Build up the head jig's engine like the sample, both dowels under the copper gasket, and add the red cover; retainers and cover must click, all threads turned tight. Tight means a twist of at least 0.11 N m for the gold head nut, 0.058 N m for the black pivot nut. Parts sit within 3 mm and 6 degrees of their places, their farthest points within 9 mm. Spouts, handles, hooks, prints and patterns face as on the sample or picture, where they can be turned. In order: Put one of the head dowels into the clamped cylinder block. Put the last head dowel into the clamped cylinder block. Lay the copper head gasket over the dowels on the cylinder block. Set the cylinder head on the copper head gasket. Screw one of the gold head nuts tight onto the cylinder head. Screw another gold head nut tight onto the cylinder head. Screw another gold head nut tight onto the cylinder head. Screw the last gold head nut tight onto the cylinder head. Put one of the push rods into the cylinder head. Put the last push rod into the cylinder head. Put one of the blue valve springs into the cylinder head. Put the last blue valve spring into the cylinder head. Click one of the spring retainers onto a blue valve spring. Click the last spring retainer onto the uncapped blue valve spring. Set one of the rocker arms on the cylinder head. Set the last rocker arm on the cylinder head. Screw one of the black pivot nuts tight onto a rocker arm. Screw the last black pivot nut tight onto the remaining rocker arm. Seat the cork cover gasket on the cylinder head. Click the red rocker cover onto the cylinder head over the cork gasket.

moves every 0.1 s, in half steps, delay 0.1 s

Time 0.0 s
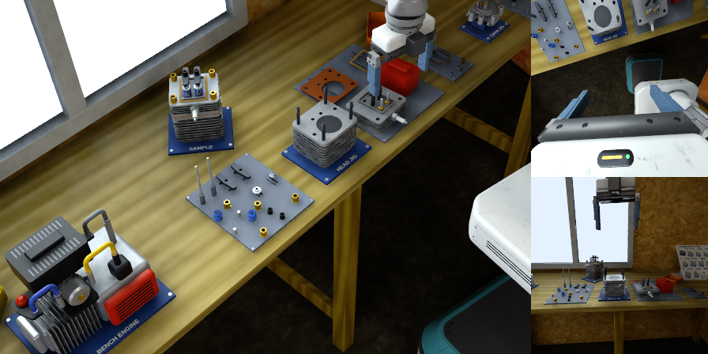C547 R549736519500600500584500554110e642667507

hold
B502500505
B508500517
B516501536
R498502501 B524501555
R499500498 B530501572
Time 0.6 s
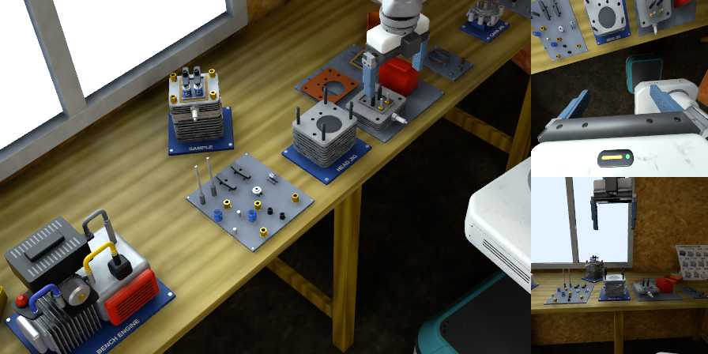C547 R544736517500600500581500558110e637667511

B534502587
B536502595
B534503597
R502500499 B531504591
B525505578
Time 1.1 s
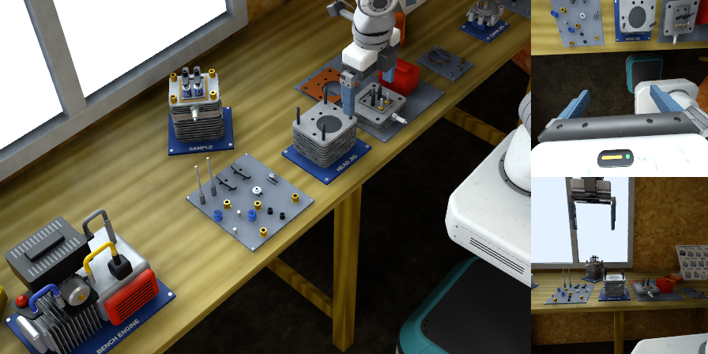C547 R532736505500600500565500576110e623667521

B518505559
B509507535
R499498502
hold
R501500502
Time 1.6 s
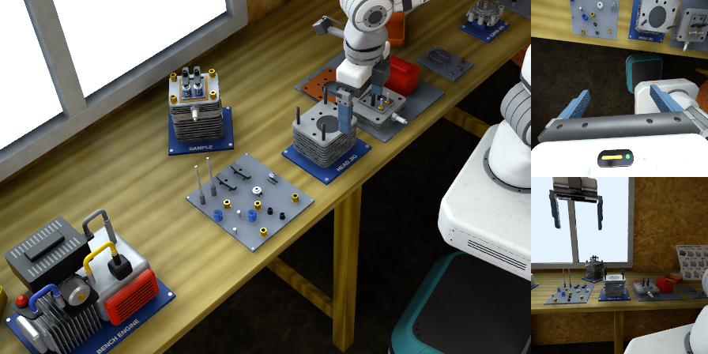C547 R529736498500600500557500582110e619667523

hold
R500500500
hold
hold
hold
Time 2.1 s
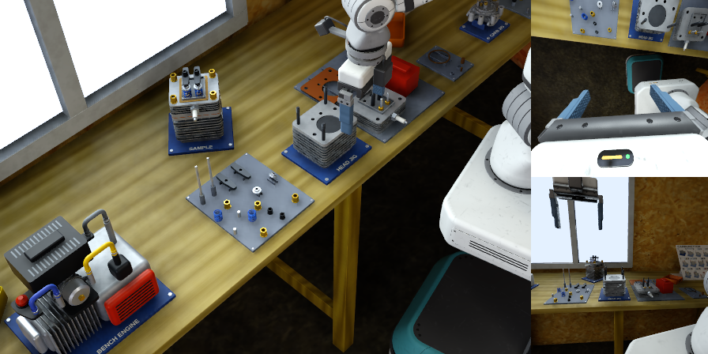C547 R530736498500600500557500582110e620667523

R498498499500500500460 B500500500
R494492500500500500460
R485492502500500500460
R463518504
R443550504
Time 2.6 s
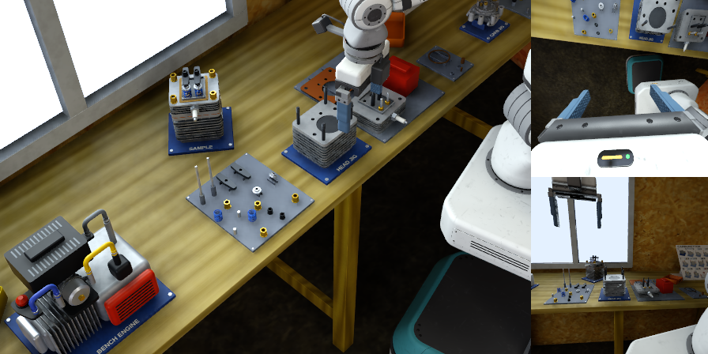C547 R526737498500600500557500582110e616668522

R430572504
R425578505500498500460
R424580504499498502460
R422580504499500502460
R423580506499500502460
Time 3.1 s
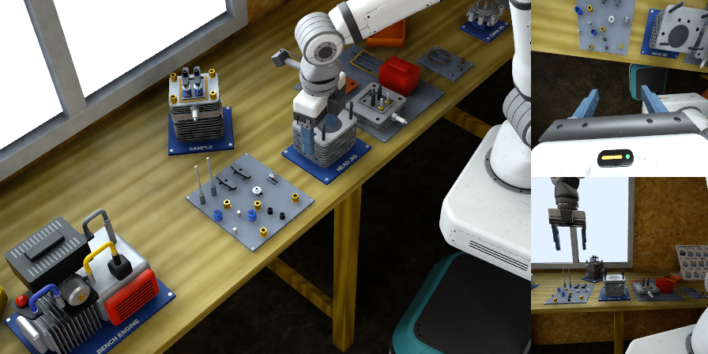C547 R506758500501600500556500583068e594672518

R423580506500500500460
R424580504502498501460
R424582504501498502468
R424580504
R423580506
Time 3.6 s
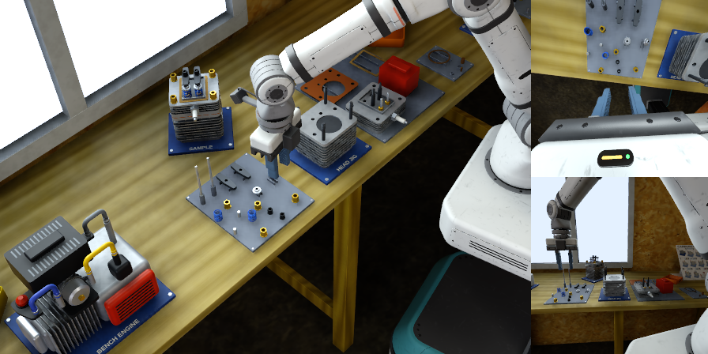C547 R486780501501600500556499583023e570683515

R424580504
R425580505
R436578504
R451574504
R472556502
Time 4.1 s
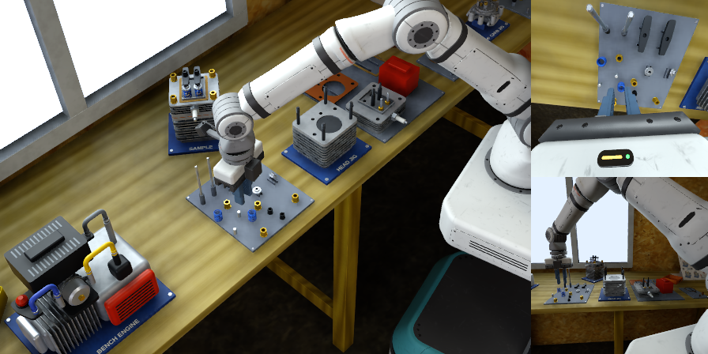C547 R468801502501600500556499583018e551700514

R489536501
R498516499
R501506498500498500500
hold
hold
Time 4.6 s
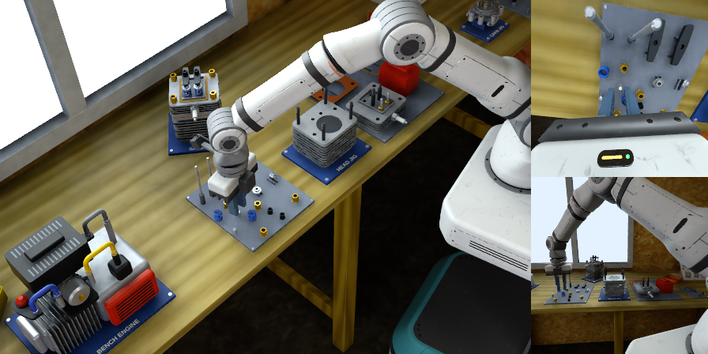C547 R467806502501600500555500583018e548703513

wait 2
R501508502
R501516502
R501520502
R500516500
R500508500
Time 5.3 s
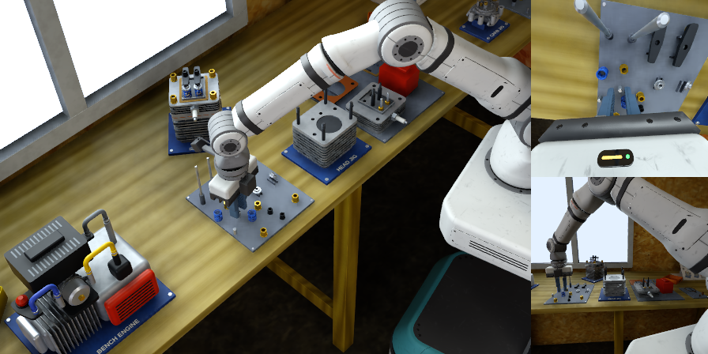C547 R467810503501600500555499584018e547704513

R500502500
R500500500500502500482
hold
hold
hold
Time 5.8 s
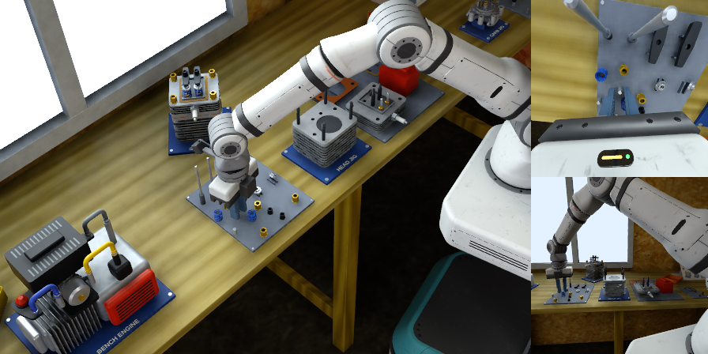C547 R467810503501600500556499583008e547704513

hold
hold
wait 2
R500486500
R503470503
R513446512
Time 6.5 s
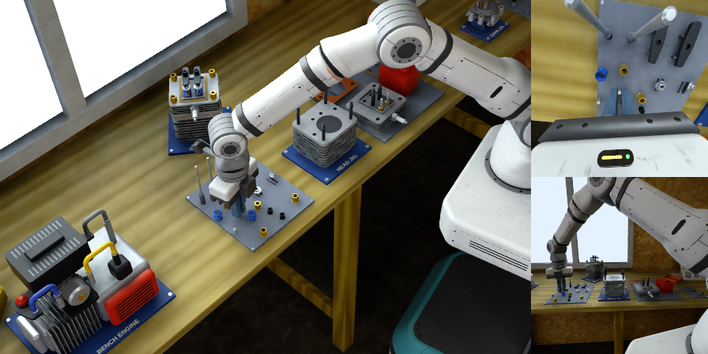C547 R467809503501600500556500583007e548703514

R526430524500498500500
R545432545
R564444565
R572450574500498500500
R572450574
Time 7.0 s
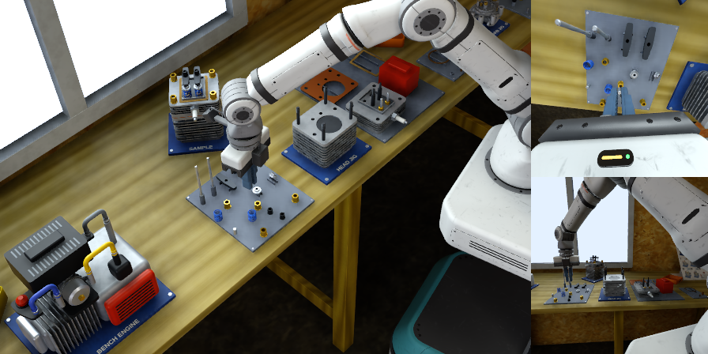C547 R478793514500600500555500584007e563688520

R573450572501498498500
R573452572501498498500
R572452574
R572452574500498500500
R574462574
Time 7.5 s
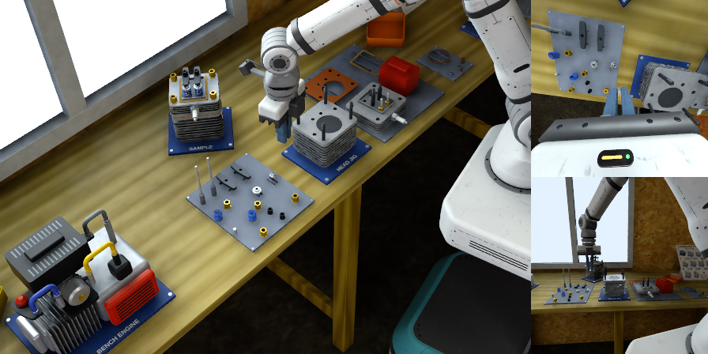C547 R497779534500600500553501585007e582676528

R575476577501498498500
R577498579501498498500
R575520577501498498500
R567536568502498499500
R554544556
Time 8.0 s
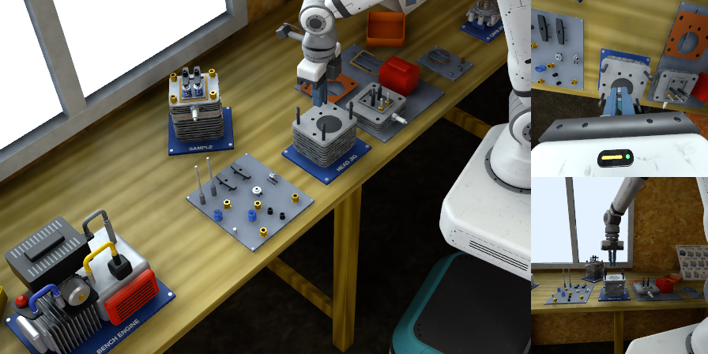C547 R517778554500600499552501586007e596672533

R532542532
R512534514
R501518502
hold
hold
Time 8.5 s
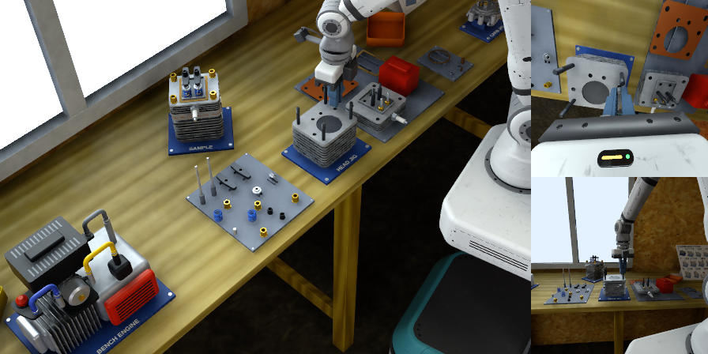C547 R523786560500600500551500586007e594672534

hold
hold
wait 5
R500504500500502500500
R499508502500508500500
R499510502500520500500
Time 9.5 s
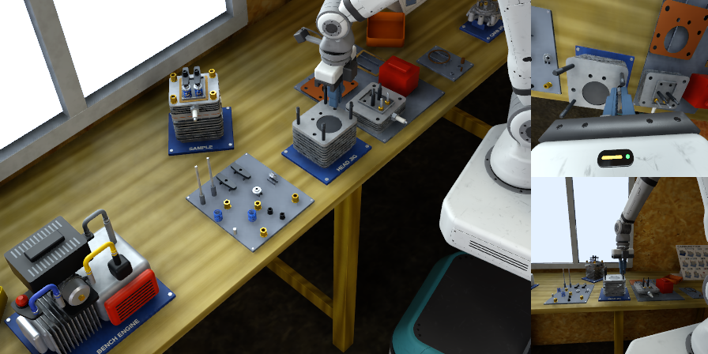C547 R523787560500600500554500584007e594672535

R500510500500532500500
R500510500500540500500
R500508500500542500500
R500514500500528500500
R500520500
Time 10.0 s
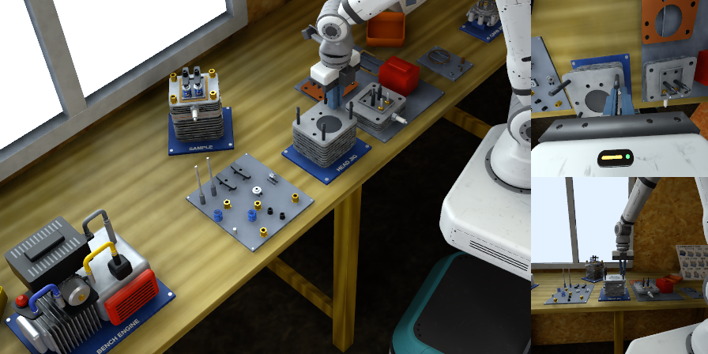C547 R523789560500600500577500564007e593673535

R500522500
R500524500
R500522500
R500520500498500499500
R500508500
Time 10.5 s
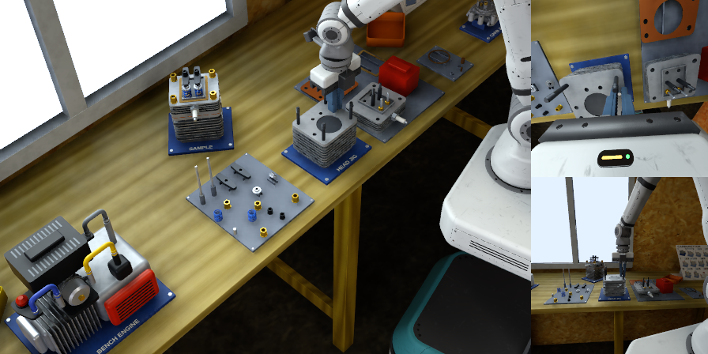C547 R523791560500600500577500563007e592673536

R500500500
R500498500
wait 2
R500498500500500500510
R500498500500500500507
hold
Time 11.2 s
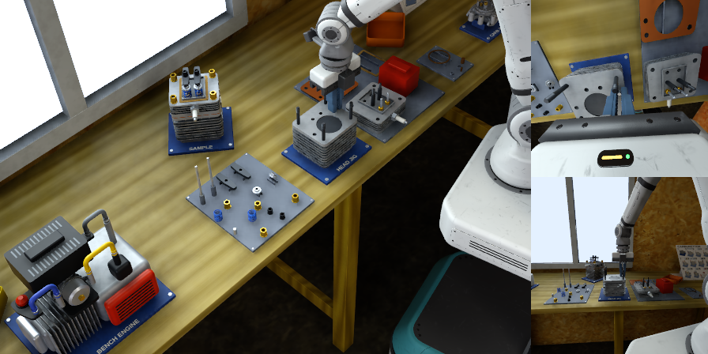C547 R523791560500600500577500563012e592673536

hold
hold
hold
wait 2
R500488500
R500472500
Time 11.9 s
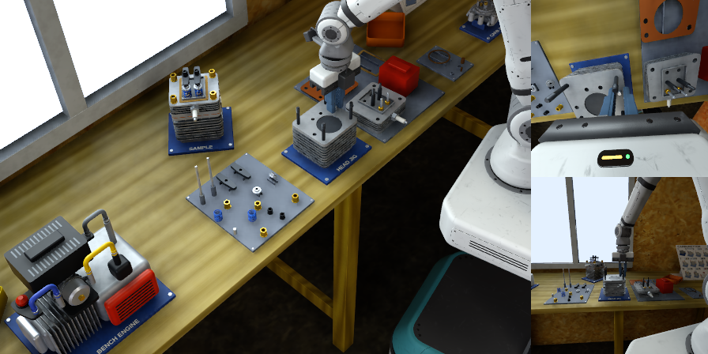C547 R523790560500600500577500563014e592673535

R501448498
R497432495500500500505
R478436475
R457454450
R439476430
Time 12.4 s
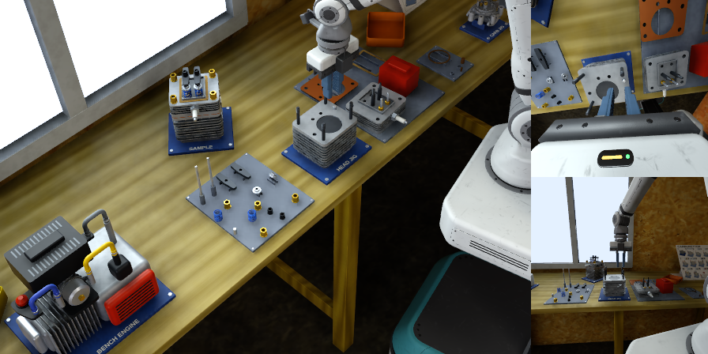C547 R518775555500600500577500563019e597671532

R435494422500498500500
R434508420
R434514420
R434524422
R435532424
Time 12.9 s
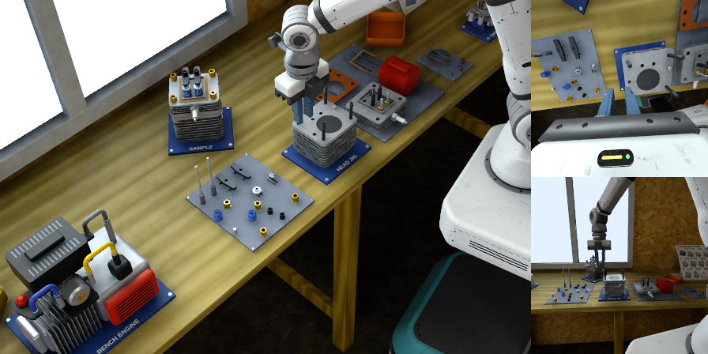C547 R501777534500600500577499564019e584676527

R436538427
R438540427
R438540427
R439540425
R439542425
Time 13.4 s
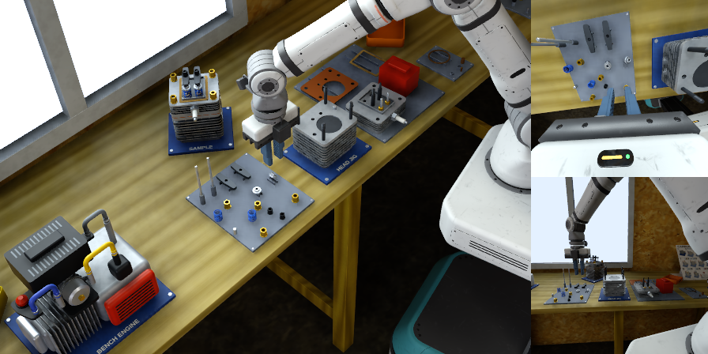C547 R484788514501600500577499564019e566686520

R438542427499498502500
R436540427
R439540430
R447546438
R460548453
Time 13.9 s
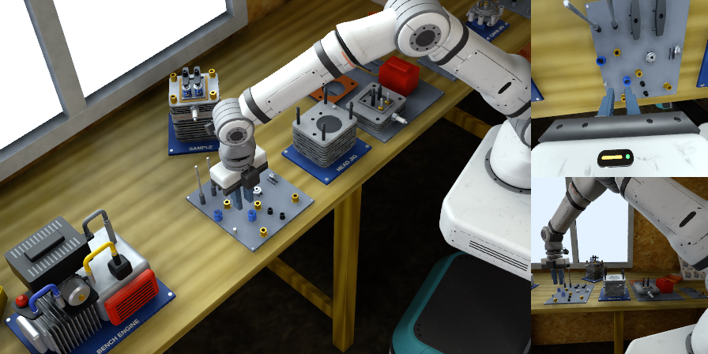C547 R468800495500600500576500565019e551700510

R476540474
R492530491
R501516498
hold
hold
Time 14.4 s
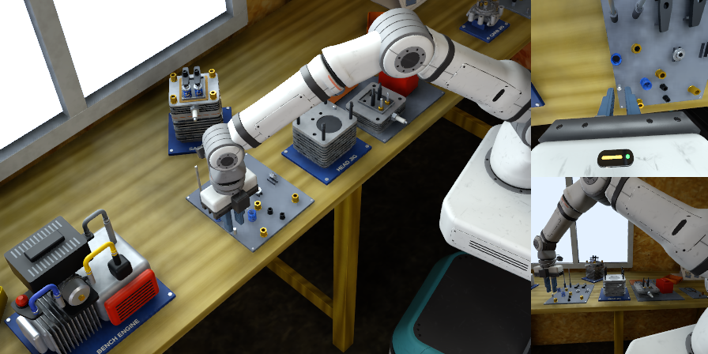C547 R465807491500600500576500565019e547705508

hold
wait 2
R500508500
R500516500
R500520500
R500518500
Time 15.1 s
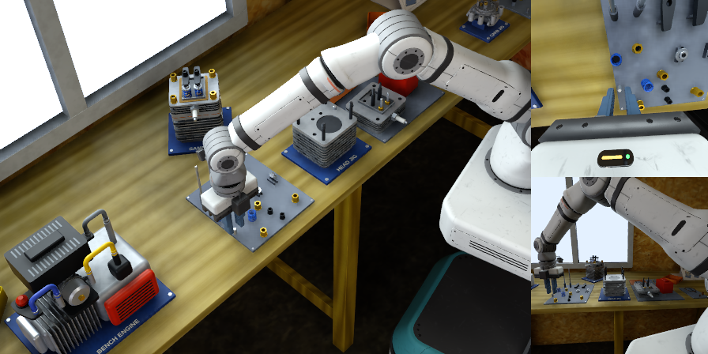C547 R465809491500600500576500565019e546707508

hold
hold
hold
R500500500501500498481
hold
hold
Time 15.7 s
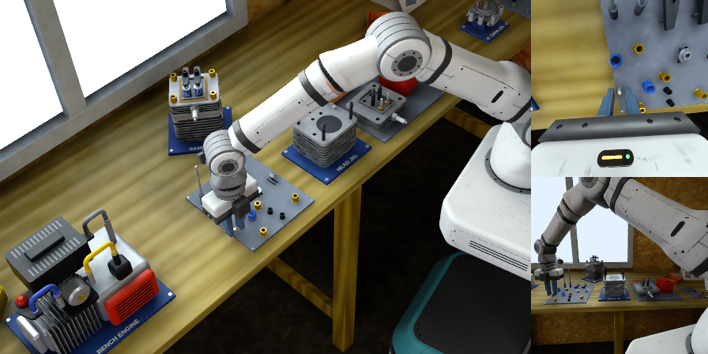C547 R465811491501600500576499565011e545708508

hold
hold
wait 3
R501486502
R505472506
R520458523500498500500
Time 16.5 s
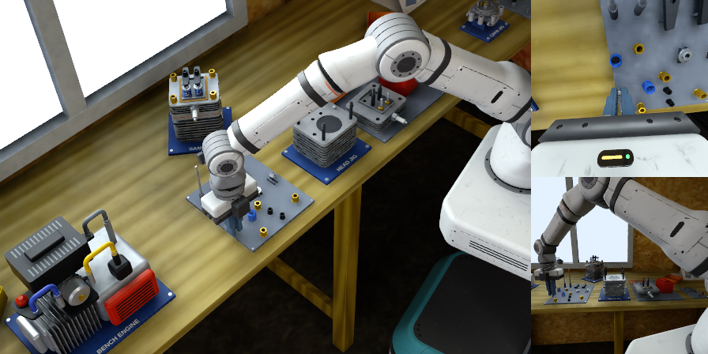C547 R465809492501600500576499565007e546706508

R540448541
R556446558
R565450569500498500500
R568452572
R568452574500498500500
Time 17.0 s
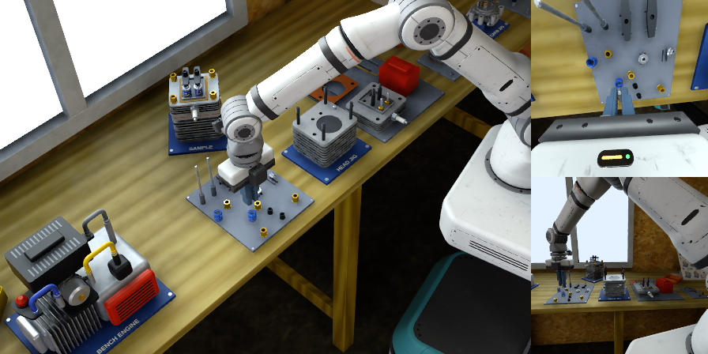C547 R477796505500600500575500566007e561690517

R568452574501498498500
R568452572501498498500
R568452572501498498500
R568452572
R570456575501498498500
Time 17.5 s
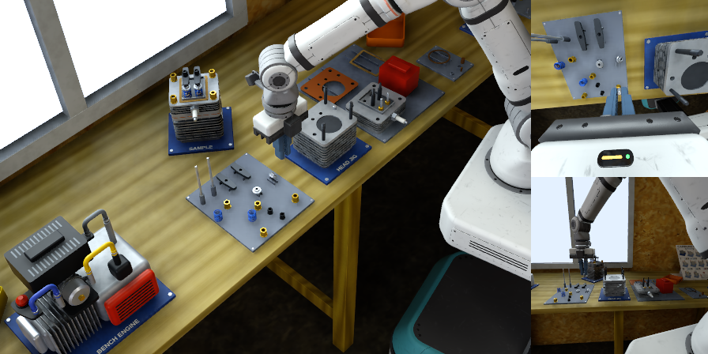C547 R496783525500600499574500567007e580678525

R566464572500496500500
R554502558
R538540541
R517550520
R504536507
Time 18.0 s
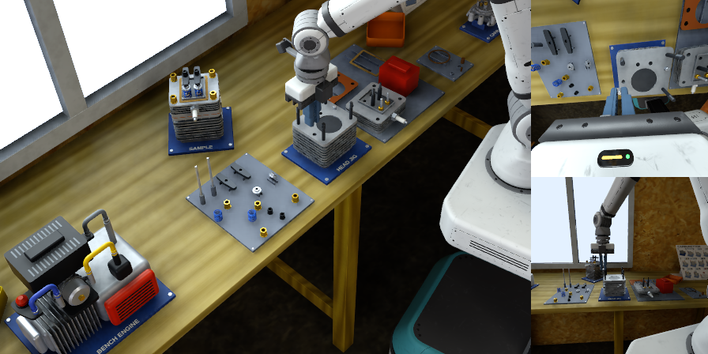C547 R510783540500600499573501568007e588674529

R502516501
R500504500
hold
hold
R498504499500504500500
R500508500500508500500
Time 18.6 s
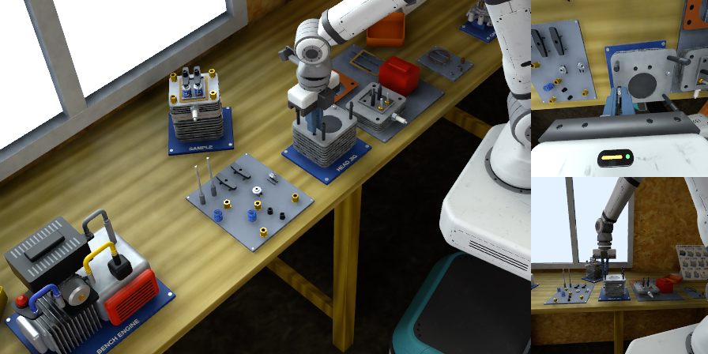C547 R510786540500600499573500568007e586675529

R501510498500520500500
R501510498500532500500
R500510500500540500500
R500508500500542500500
R500514500500528500500
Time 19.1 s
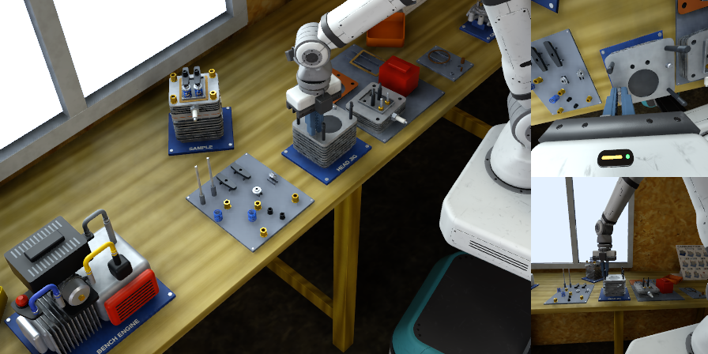C547 R510789540500600500588500547007e585675530

R500518500
R500522500
R500524500
R500522500
hold
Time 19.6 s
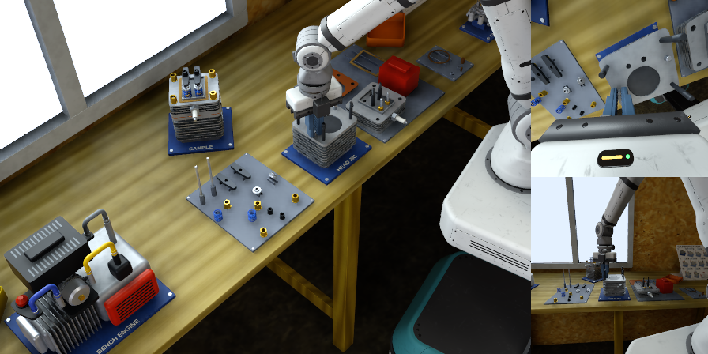C547 R510791540499600500592501540007e584676530

R500508500
R500500500
R500498500
hold
hold
R500498500500500500510
